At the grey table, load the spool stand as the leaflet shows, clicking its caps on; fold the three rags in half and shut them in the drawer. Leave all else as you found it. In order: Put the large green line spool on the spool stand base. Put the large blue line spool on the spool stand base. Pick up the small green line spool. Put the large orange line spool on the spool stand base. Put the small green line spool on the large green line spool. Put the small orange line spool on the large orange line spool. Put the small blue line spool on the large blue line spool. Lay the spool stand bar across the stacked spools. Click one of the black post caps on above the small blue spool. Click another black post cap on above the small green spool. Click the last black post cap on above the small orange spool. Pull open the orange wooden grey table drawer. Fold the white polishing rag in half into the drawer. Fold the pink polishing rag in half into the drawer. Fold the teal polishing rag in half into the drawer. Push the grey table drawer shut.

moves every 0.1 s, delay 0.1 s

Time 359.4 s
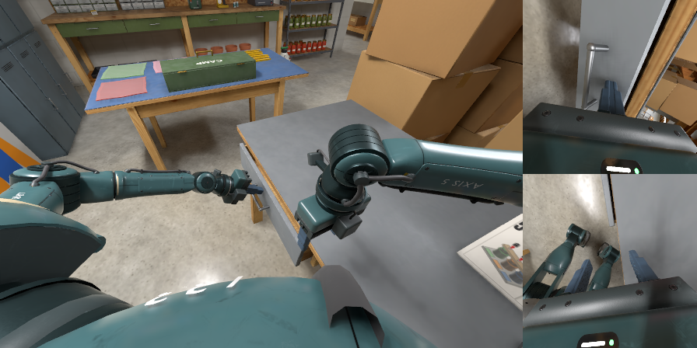C546 R530595296500600500589500545067e604542279 L502637362577555533550417522000e405570307 E518546

L513497503
L509497501501501498500
hold
hold
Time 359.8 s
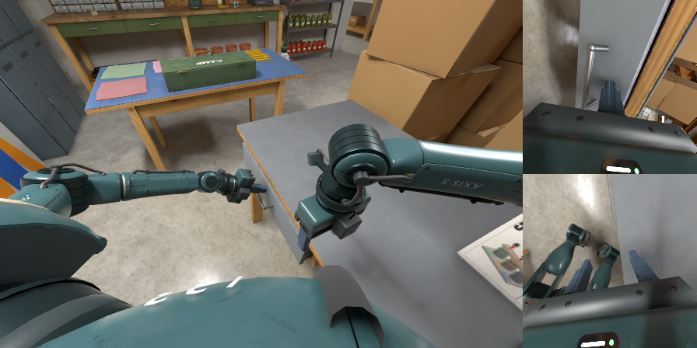C546 R530595296500600500589500545067e604542279 L505637363577554533549416522000e407572307 E518546

L508497500
L511496502
L513497502e509497508
L513497502e509497508
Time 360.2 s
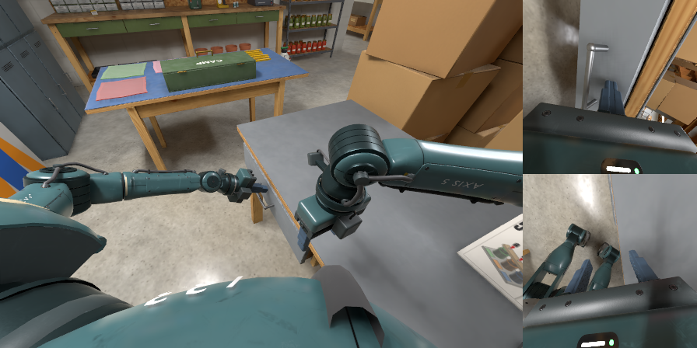C546 R530595296500600500589500545067e604542279 L506637364577554533549416522000e409572309 E518546

L512497502e508500505
L511497502e507503503
L511497501e506502503
L511497501e506501503
